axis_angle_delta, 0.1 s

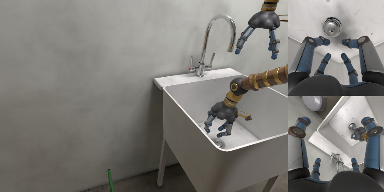R 681 -335 503, 0 0 -100, 0 100 0, 195, tips 0 -110 179, 109 0 179, 0 109 179, -109 0 179. L 584 -114 109, 13 13 -98, -99 2 -13, 59, tips 0 39 178, 40 0 179, 0 -39 178, -39 0 179. Camera -3 502 762, 81 -28 -51, -32 -95 1

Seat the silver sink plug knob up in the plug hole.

right position: 0.0 0.0 0.0; rotation: -0.80 -0.60 -0.02 0.1
left position: 1.0 3.3 2.6; rotation: -0.69 0.71 0.11 4.6; thumb: 0.0 0.0 0.0; index: 0.1 0.0 0.0; middle: 0.0 0.0 0.0; ring: 0.0 0.0 0.0
